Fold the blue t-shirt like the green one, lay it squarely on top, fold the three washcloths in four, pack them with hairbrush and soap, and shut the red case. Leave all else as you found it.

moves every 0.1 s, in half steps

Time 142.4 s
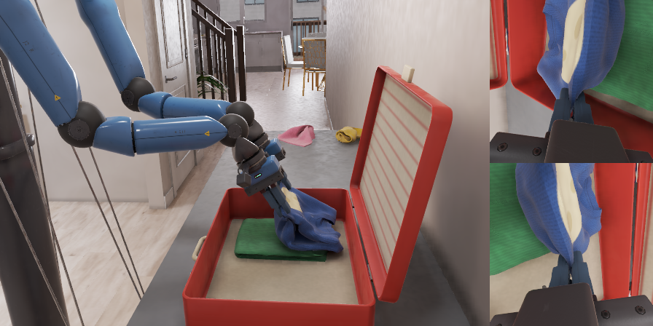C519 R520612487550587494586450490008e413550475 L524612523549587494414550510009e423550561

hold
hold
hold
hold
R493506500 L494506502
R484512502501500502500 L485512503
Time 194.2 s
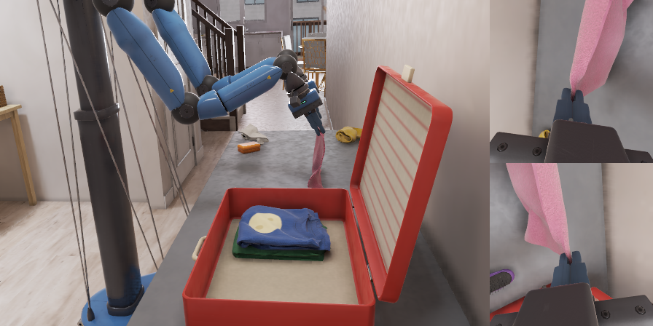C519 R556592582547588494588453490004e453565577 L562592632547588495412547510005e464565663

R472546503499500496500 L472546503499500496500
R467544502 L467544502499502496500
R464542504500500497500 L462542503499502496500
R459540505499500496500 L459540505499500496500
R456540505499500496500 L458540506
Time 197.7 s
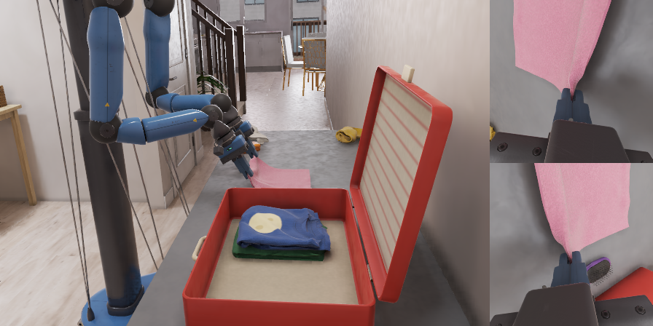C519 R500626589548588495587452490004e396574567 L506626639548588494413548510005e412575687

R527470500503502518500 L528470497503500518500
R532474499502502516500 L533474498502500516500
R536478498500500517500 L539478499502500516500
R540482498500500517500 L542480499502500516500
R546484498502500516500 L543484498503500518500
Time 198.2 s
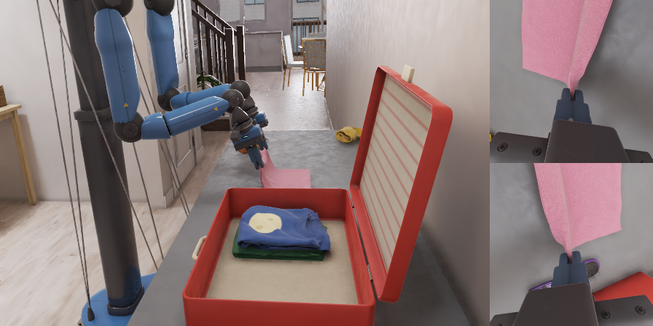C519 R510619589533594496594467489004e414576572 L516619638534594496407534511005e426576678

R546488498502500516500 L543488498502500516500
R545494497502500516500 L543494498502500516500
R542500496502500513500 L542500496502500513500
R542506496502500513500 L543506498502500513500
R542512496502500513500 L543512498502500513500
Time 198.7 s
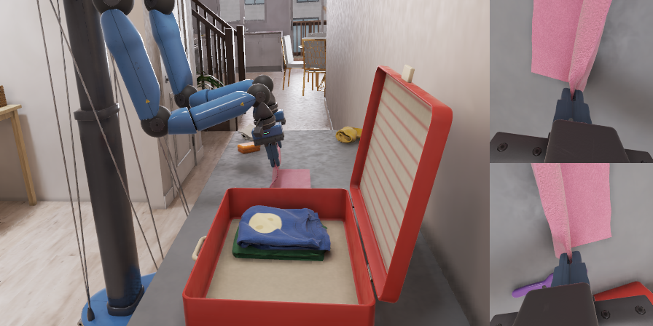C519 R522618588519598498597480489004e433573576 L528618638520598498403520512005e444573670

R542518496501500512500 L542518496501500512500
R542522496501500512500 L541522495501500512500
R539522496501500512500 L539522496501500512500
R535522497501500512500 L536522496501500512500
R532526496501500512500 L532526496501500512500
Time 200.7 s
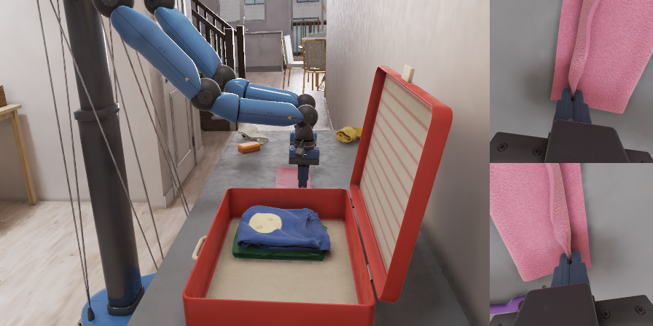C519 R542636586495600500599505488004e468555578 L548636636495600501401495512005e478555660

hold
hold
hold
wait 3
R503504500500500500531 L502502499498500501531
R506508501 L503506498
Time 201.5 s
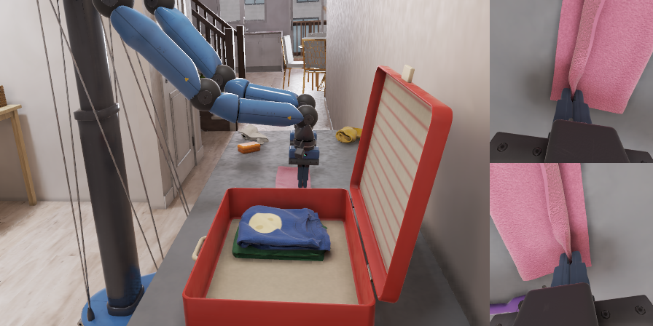C519 R542637586495600500599505488004e469555578 L548637635495600500401495512005e479555660

R514502499500500497500 L513502498499498498500
R523496498501500494500 L523496498498500494500
R520488497500500493500 L520488497500500493500
R514482499498500491500 L513482498500500493500
R507476500498500491500 L509476498498500491500
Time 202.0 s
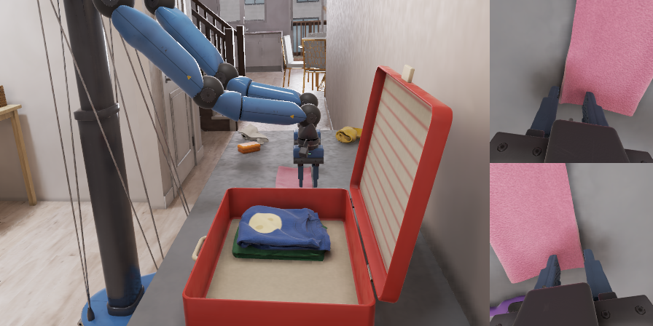C519 R547635585501600500599499488035e470554578 L553635635500600499401500511036e480554660

R504472499500500493500 L504472499498500491500
R500474500500500493500 L500474500500500493500
R500474500500500493500 L498476501500500493500
R497476500500500493500 L497476502500500493500
R494476499500500493500 L494476502500500493500
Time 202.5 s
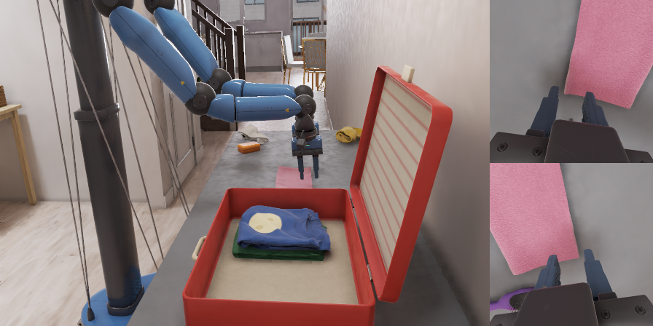C519 R547628585508600500599492488035e464559577 L553628635508600499401508511036e474559662

R490478500498500494500 L491476502500500493500
R487476499498500494500 L488476504500500493500
R489480498500500493500 L490480503498500494500
R490488500 L491488502499500496500
R494494499499500498500 L496494501
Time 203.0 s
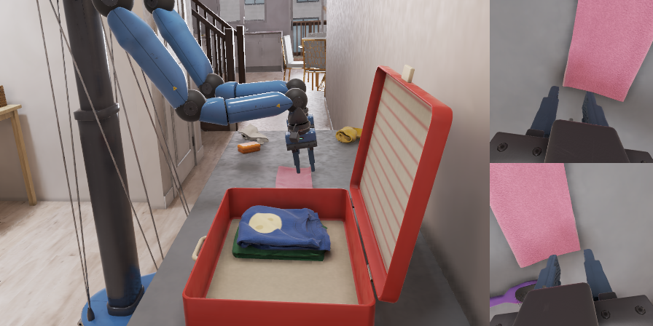C519 R545622585514599499598486488035e457563577 L550622636514599498402514511036e467563664

R500498500
hold
hold
R495500506503508500512 L493498510
R489500516503516500500 L485496521
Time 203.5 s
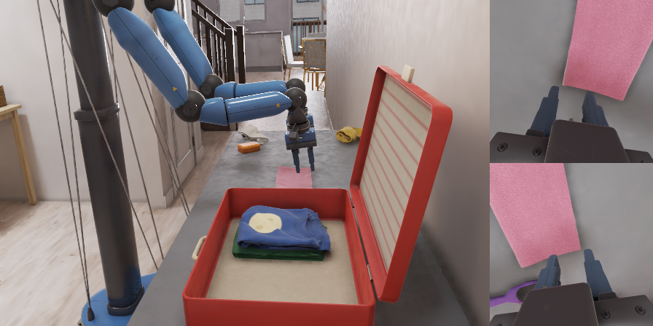C519 R544622585514599499598486486035e457564577 L550622636514599498402514511036e466564664

R483500525503522500500 L479496533500500497500
R479500533504528502500 L475496541499500496500
R476502535504532502500 L472496543
R478502534504532502500 L472494543500500497500
R478502534507532502500 L472494543500500497500
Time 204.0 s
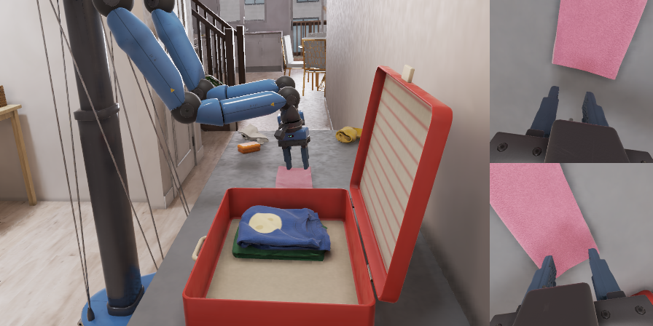C519 R539623594512599499591488460047e453565580 L543621647517599498402517511036e457569670

R478502531507532502500 L472496543500500497500
R477502532504532502500 L472496543499500496500
R478500534504532502500 L472494543
R479500535506532501500 L472494543500500497500
R478500534506532501500 L473494545500500497500
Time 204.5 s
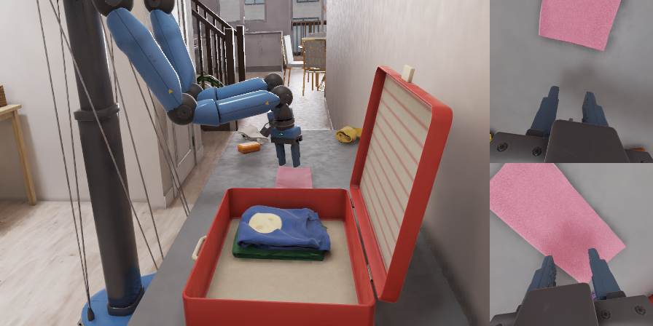C519 R533623603511599500574492433047e450567582 L536619659520598497403520511036e446573675

R478502534504532502500 L473496545500500497500
R479502533505532504500 L474496542500500497500
R479502533507530502500 L474494542500500497500
R478502534506530501500 L472494543499500496500
R478500534504532502500 L472496543
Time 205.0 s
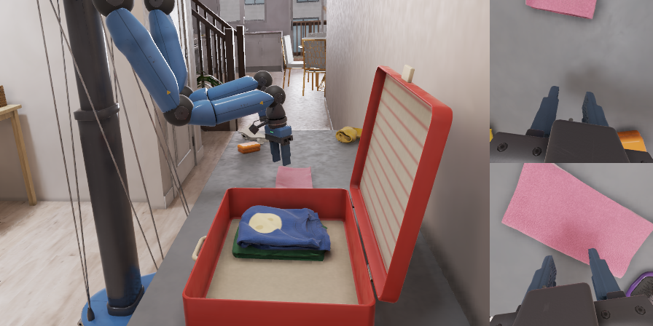C519 R527624613509600502550497414047e446568584 L528618671523597497403524511036e436575678

R478500531504532502500 L474496542500500497500
R482502526504524502500 L478496534500500497500
R489502518503518500500 L484498522
R496500511503510500500 L493498510502500499500
hold
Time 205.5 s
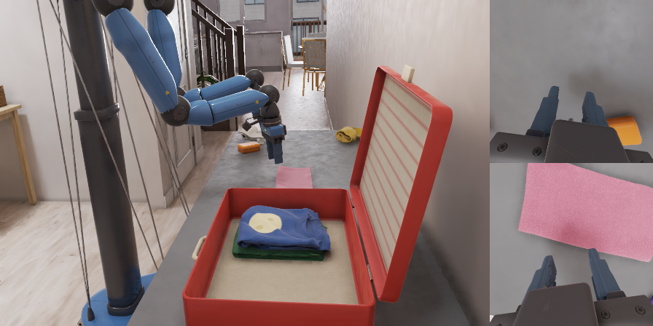C519 R523624619508600503531500405047e444568586 L523617679525597497404526511036e429576679

hold
hold
hold
B505503500
B513507500
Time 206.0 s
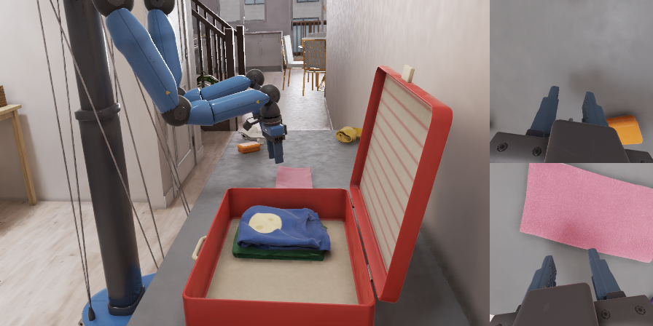C519 R524624619508600503531501405047e445568586 L524617679526597497404526511036e430576679

B521512499
B526515499
B528516500
B526514500
B520511500
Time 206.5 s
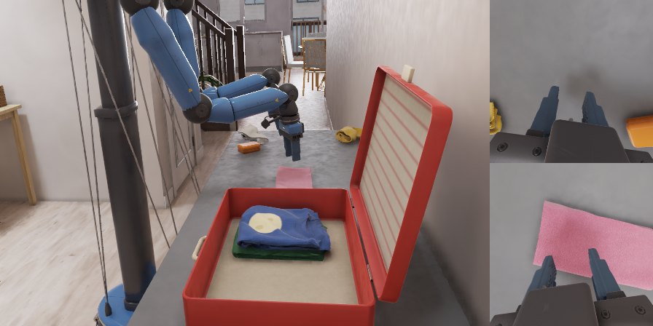C519 R540625626508600503531500405047e460568592 L540618686525597497404525511036e445576685

B511506499
hold
hold
hold
hold
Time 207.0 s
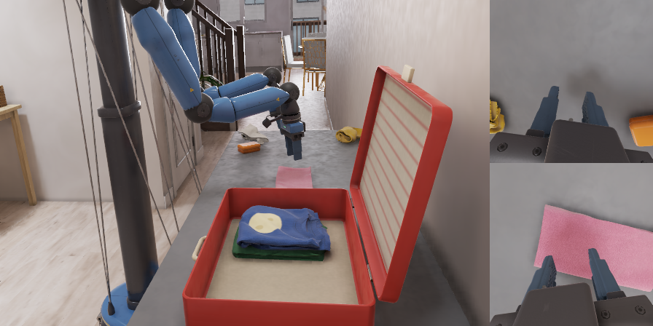C519 R540624626508600503531501405047e462568593 L540617686526597497404526512036e447576686

hold
hold
L501500502
hold
hold
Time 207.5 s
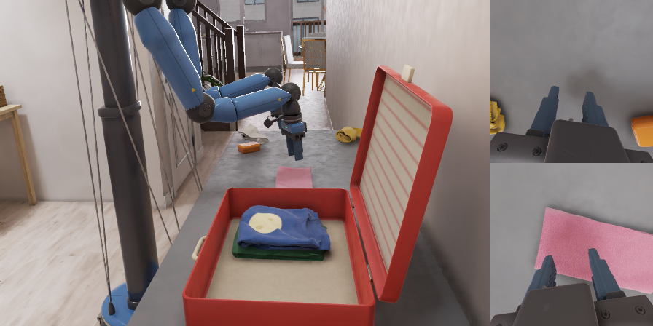C519 R541624626508600503531501405047e463568593 L541617686525597497404526512036e448576686

hold
R502504506498506501500
R502508513497514502500
R503512520495520504500
R503514525494524505500
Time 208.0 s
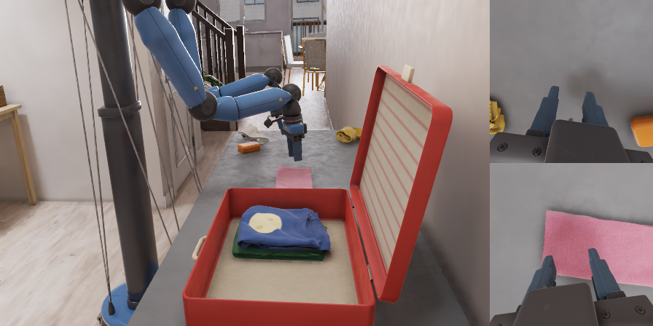C519 R541626629506600499519498402047e465567595 L541617686525597497404526512036e448576686

R503514528491528504500
R503516528491528504500
R503516528494528505500
R503514528494526505500
R504512522495522504500
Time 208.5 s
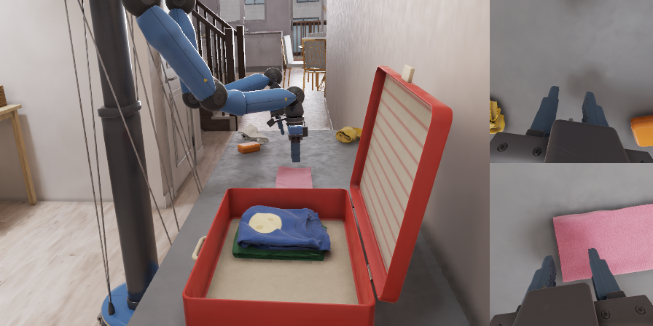C519 R542631637500600491494491401047e472561603 L541617686525597497404526512036e448576686

R502508516497516502500
R500504507498508501500
hold
R500498500
hold
hold
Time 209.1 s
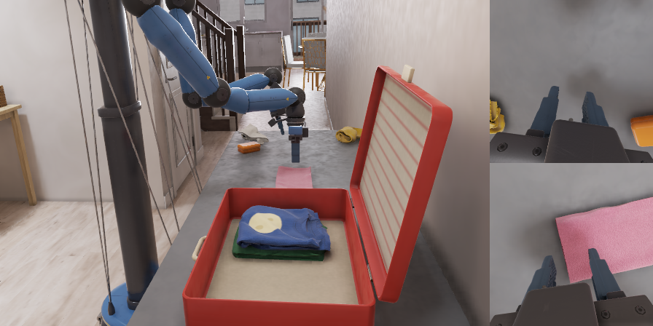C519 R543631638499599490488490401047e475559605 L541617686525597497404526512036e448576686

hold
hold
R501500502
hold
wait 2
R502506499
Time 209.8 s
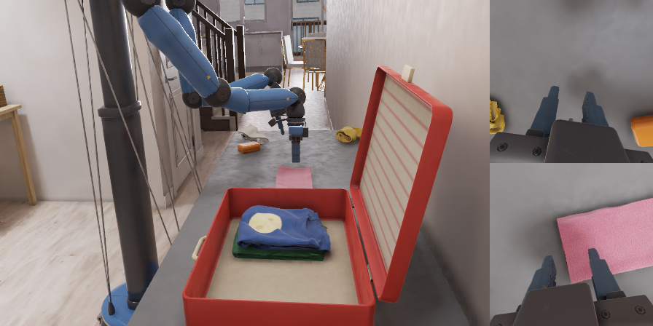C519 R543632639499599490488490401047e475559606 L541617686525597497404526512036e448576686

R500512497
R502518496
R501524494
R501526494
R502526496
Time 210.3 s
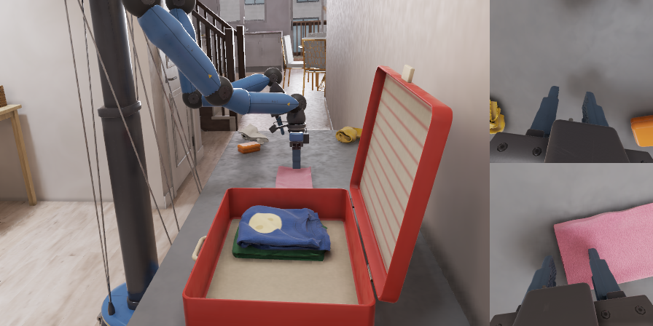C519 R543638637499599490488490401047e477558606 L541617686525597497404526512036e448576686

R502520496
R502514499
hold
R500500500
hold
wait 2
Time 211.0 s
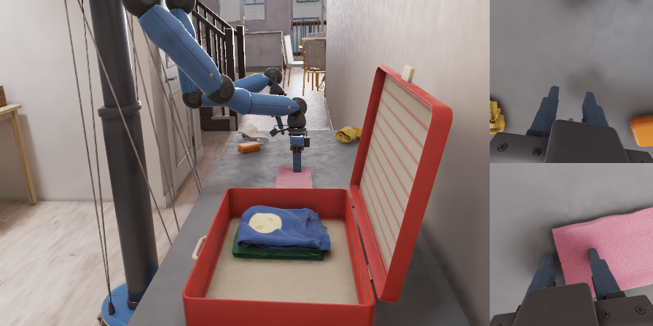C519 R544641637499599490488490401047e478557606 L541617686525597497404526512036e448576686

R500504500
R499506498
R499506498
R499506498
hold
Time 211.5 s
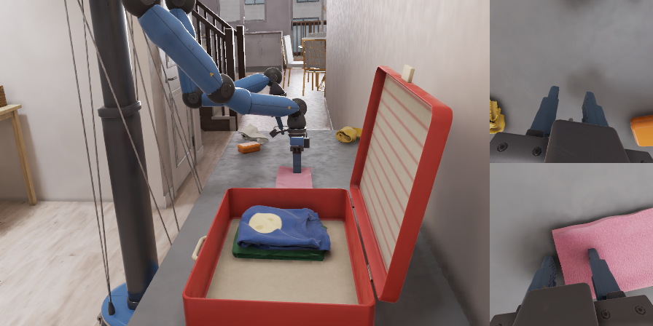C519 R544641637499599490488490401047e478556607 L541617686526597497404526512036e448576686

hold
R499506498
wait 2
R499506498500500500492
R499506496
R500506493
R497504490498500501492
R497504490500500500492
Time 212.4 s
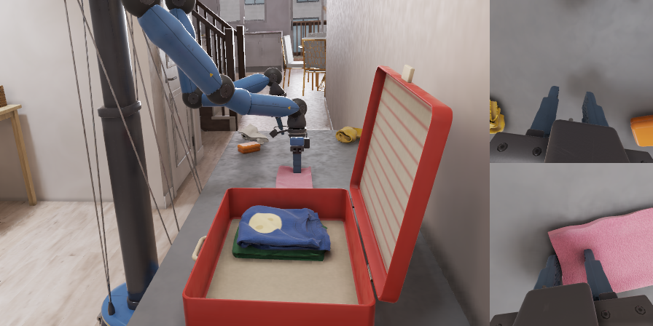C519 R544641636499599489489489401031e478557606 L541617686526597497404526512036e448576686

R499506488500500500492
R498506487500500500492
R498506487500500500492
R497506490501500502492
R497508490501500502492
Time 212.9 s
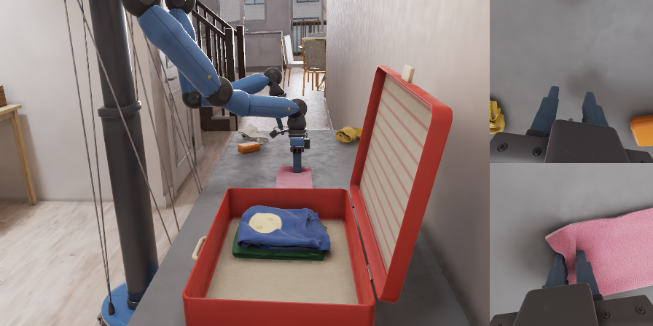C519 R543641633499599489489489401013e477558604 L541617686526597497404526512036e448576686

R497508492500500500493
R498508494500500500494
hold
R498508497500502500496
hold
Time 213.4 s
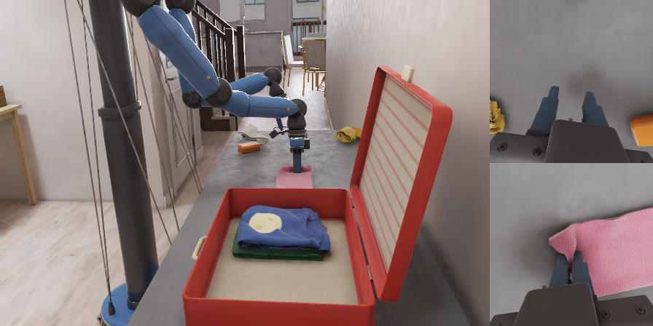C519 R543641633499599489488489401008e476559604 L541617686526597497404526512036e448576686

R499508498501500502497
hold
hold
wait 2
R498498497504500499500
R497486492512500499500
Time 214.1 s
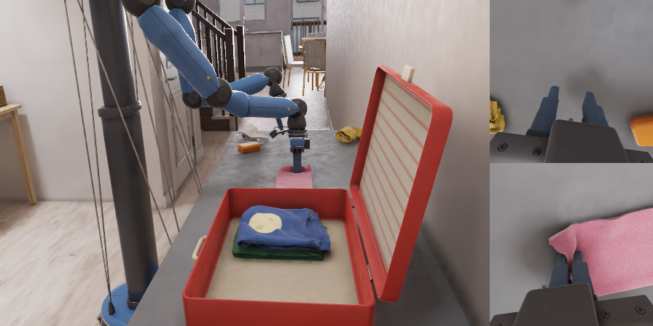C519 R543641632499600491489491401008e475560603 L541617686526597497404526512036e448576686

R497470490520502497500
R497458485526502498500
R495456479523500498500
R495458474519500496500
R496464468516500498500
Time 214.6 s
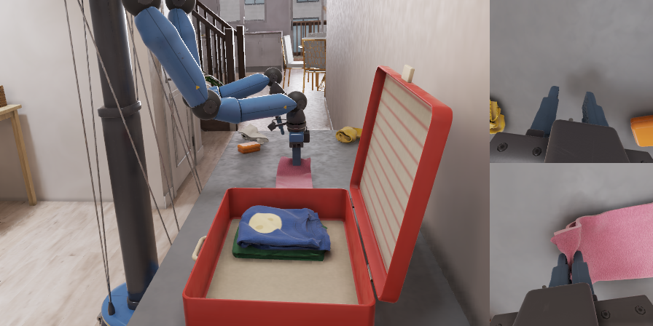C519 R542630627502599511488511401008e466567593 L541617686526597497404526512036e448576686

R496468464513500501500
R496474461512500499500
R496478458512500499500
R494482455512500499500
R494486455512500499500
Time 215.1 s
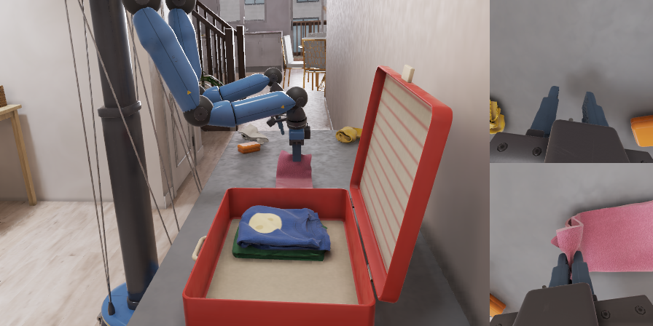C519 R541623616503597523489523403008e461570586 L541617686525597497404526512036e448576686

R494492455512500499500
R494498452512500499500
R494504452512500499500
R496506454513500498500
R494512455513502498500
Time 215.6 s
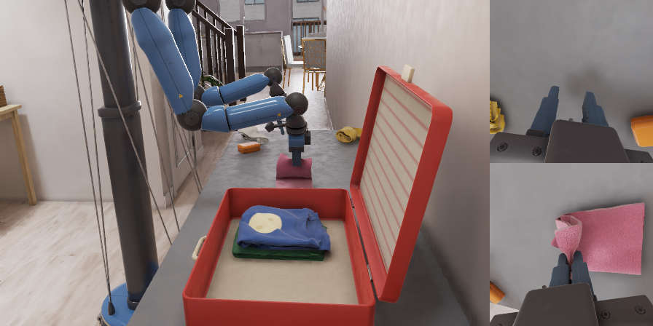C519 R539623603504594534489535407008e457571580 L541617686525597497404526512036e448576686

R495518456512502499500
R496524461514500499500
R495530466514500499500
R497536472513500498500
R497540480513500498500
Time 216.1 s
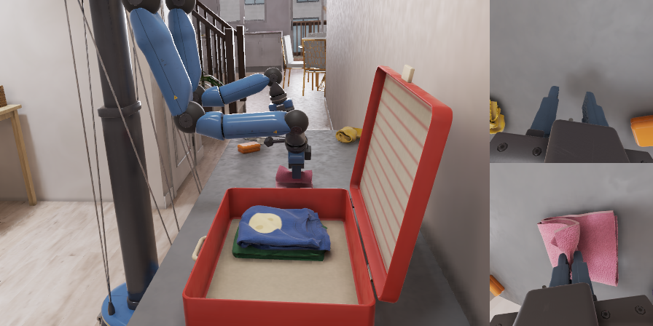C519 R538630593506588546489547412007e456572576 L541617686525597497404526512036e448576686

R499536488512500499500
R500526493509500498500
R499512498
R499504498
hold
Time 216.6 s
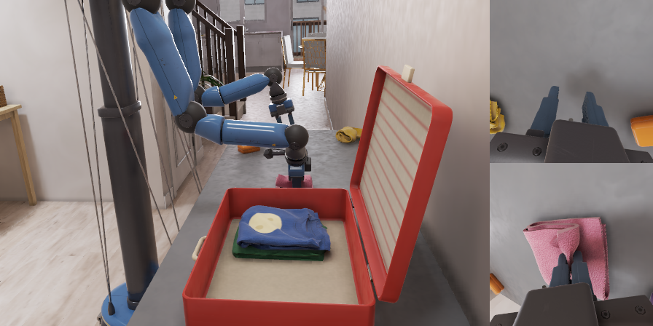C519 R538636591506585552490553416007e457571574 L541617686526597497404526512036e448576686

hold
R500496503500500500536
R501490502
R498490491
R497492480
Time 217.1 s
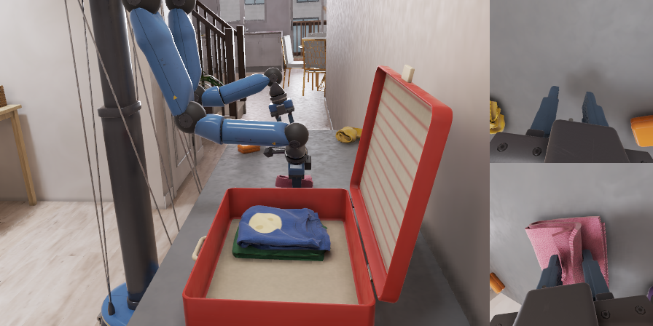C519 R538635589507585552490553415038e457571574 L541617686525597497404526512036e448576686

R497492475
R497490472
R497488472498500501500
R497484475496498501500
R499482481493500500500
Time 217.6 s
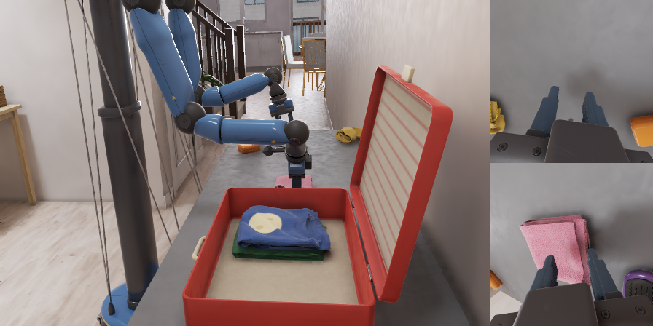C519 R537631582506586550490551414043e457571572 L541617686525597497404526512036e448576686

R497480490493500500500
R499480496489500498500
R499478498486502498500
R497478500486502498500
R497476500486502498500
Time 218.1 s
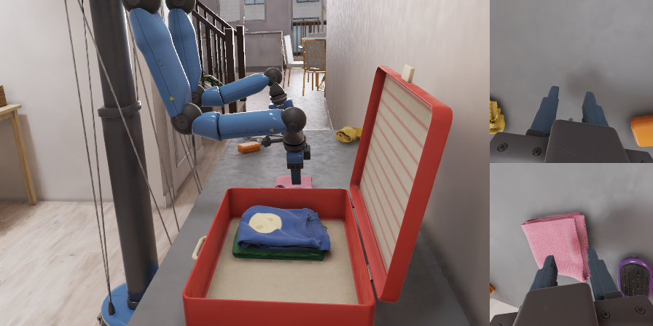C519 R537626581508591540490540409043e454572574 L541617686525597497404526512036e448576686

R495474504486502498500
R495474504486502498500
R495478504489502498500
R496484505493500498500
R498492504496500498500
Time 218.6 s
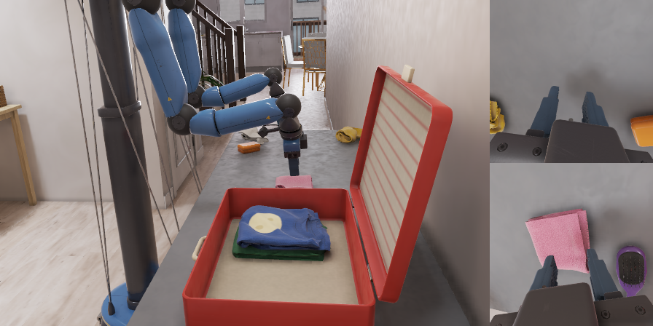C519 R535620582511595530489531406043e451573576 L541617686525597497404526512036e448576686

hold
hold
hold
B499503501
B498507503
B496513505
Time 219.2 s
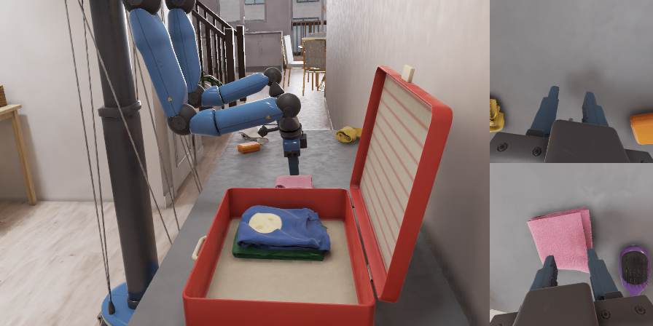C519 R535620584511595530490531406043e451573578 L540617689525597498404526511036e447576688

B494518507
B491523509
B490527511
B489530513
B487534514
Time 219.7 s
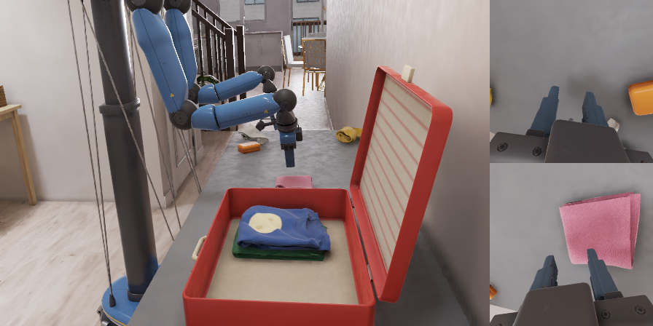C519 R534620605509595530494531405043e450573593 L534617709526597498404526507036e442576703

B486538515
B485541517
B484544518
B482546519
B482548520
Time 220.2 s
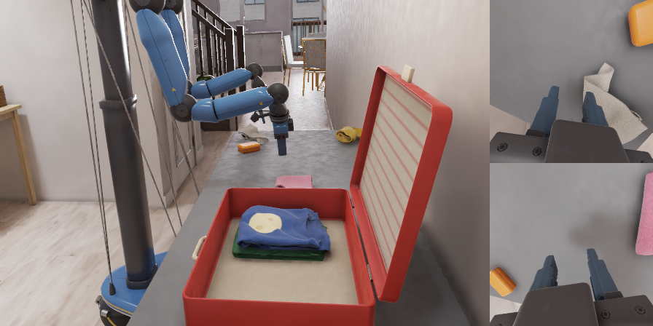C519 R529620638507595531500531405043e446573619 L522617742526597500403526500036e431576729

B481549520
B481549520
B481550521
B482550521
B482549520
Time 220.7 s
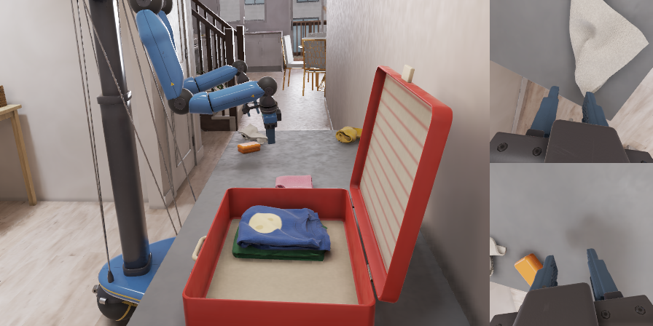C519 R521620676505595531508531405043e439573651 L506617779526597502404526493036e416576758

B482547519
B483546519
B484544518
B484541517
B486537515
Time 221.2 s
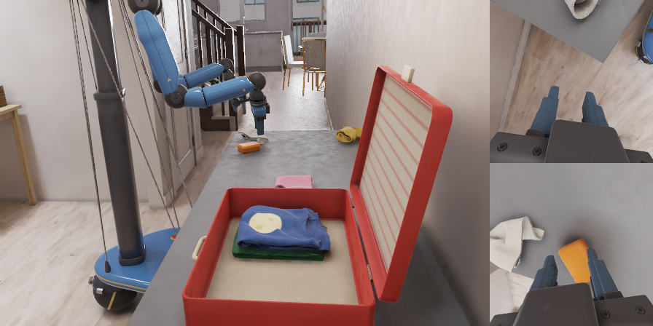C519 R510620709503595531514531406043e431573678 L488617811525597504404526486036e400576784

B488534514
B489530513
B490526511
B492521509
B494517507
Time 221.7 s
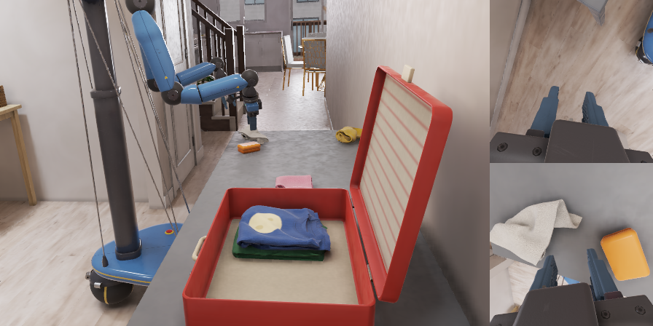C519 R503620728501595531518531407043e425573695 L477617829525597505405526482036e389576800

B496512505
B498507503
hold
hold
hold
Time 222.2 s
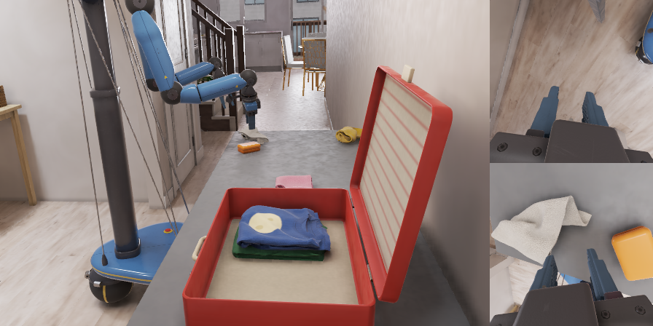C519 R502620731501595532519531407043e424573699 L475617832525597505405526481036e386576803

hold
hold
hold
hold
hold
